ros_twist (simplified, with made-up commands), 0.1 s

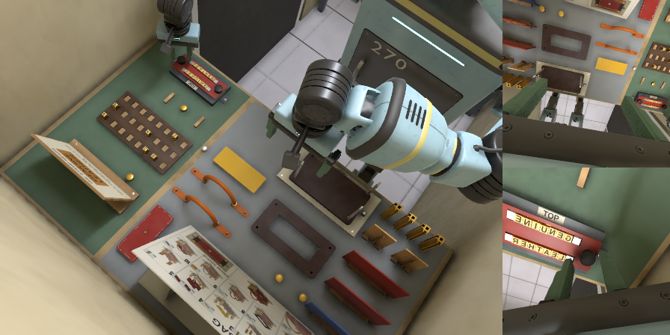R 286 -546 62, 1 1 -100, 58 -82 0, 38. L 459 -61 398, 0 0 -100, 0 -100 0, 110. Base. Camera 796 26 1115, -33 -17 -93, -63 77 9

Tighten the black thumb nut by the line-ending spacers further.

right_twist: {linear: {x: 0.000, y: -0.010, z: -0.003}, angular: {x: 0.00, y: 0.00, z: 0.00}}
right_gripper: {position: 0.038}
left_twist: {linear: {x: 0.000, y: 0.000, z: 0.000}, angular: {x: 0.00, y: 0.00, z: 0.00}}
left_gripper: {position: 0.110}
cmd_vel: {linear: {x: 0.000, y: 0.000}, angular: {z: 0.00}}
